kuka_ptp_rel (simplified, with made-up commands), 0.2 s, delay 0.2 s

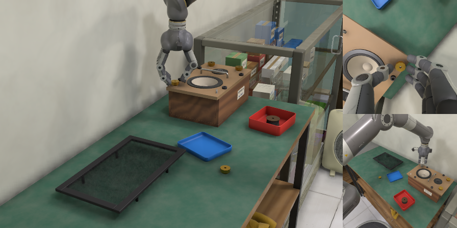R joints 21 58 1 64 -19 67 -54, 729 -241 155, 3 0 -100, 96 27 3, 32, tips 0 -29 175, 30 26 178, 0 27 178, -30 27 178. Torso joints 843. Base. Camera 378 1218 683, 22 -88 -41, -97 -24 -1

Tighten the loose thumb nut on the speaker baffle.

PTP_REL {A1 2.20, A2 0.99, A3 4.16, A4 -1.41, A5 -4.44, A6 1.84, A7 -20.62}
GRIP(32.2)
